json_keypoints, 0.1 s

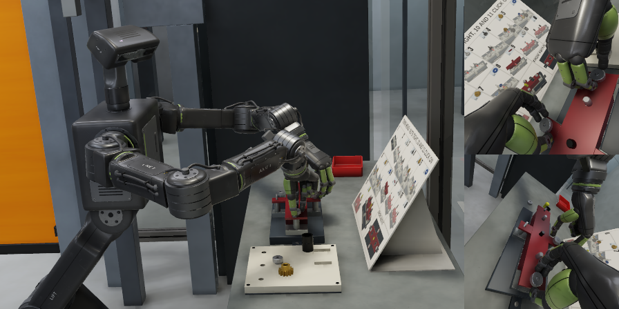R 491 -118 88, 1 -1 -100, 23 97 0, 26, tips 17 26 124, 23 68 126, 6 67 125, -10 41 56, -22 42 51. L 539 8 88, 0 1 -100, -85 53 1, 25, tips 15 -27 123, 24 -67 125, 6 -67 125, -10 -43 56, -22 -42 51. Base. Camera 525 -1689 703, -12 95 -28, 99 10 -7
{"right": {"points": [489.6, -117.4, 208.4, 485.1, -140.5, 88.5, 495.9, -95.8, 88.4], "thumb": [16.7, 26.1, 124.0], "index": [23.3, 67.8, 125.9], "middle": [6.5, 66.5, 124.8], "ring": [-10.2, 41.3, 56.1], "little": [-22.0, 41.8, 50.8]}, "left": {"points": [539.1, 6.3, 208.0, 519.4, 19.9, 88.3, 557.7, -4.3, 87.8], "thumb": [14.8, -26.9, 123.2], "index": [24.2, -67.3, 125.4], "middle": [5.8, -67.2, 124.6], "ring": [-10.1, -43.4, 55.8], "little": [-21.8, -41.6, 50.9]}, "base": [0.0, 0.0, 0.000]}

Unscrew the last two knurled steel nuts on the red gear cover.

{"right": {"points": [488.3, -117.7, 208.8, 476.2, -136.3, 88.6, 502.5, -98.2, 89.0], "thumb": [15.7, 26.4, 124.0], "index": [23.4, 68.2, 125.9], "middle": [6.5, 66.8, 124.8], "ring": [-10.2, 40.2, 61.8], "little": [-21.5, 40.1, 55.6]}, "left": {"points": [539.6, 6.4, 209.0, 525.4, 26.0, 89.3, 552.3, -11.5, 88.8], "thumb": [14.8, -26.5, 124.3], "index": [24.2, -68.1, 125.4], "middle": [5.8, -66.7, 124.6], "ring": [-10.0, -41.7, 59.8], "little": [-21.3, -40.0, 53.9]}, "base": [-0.3, -0.1, 0.000]}
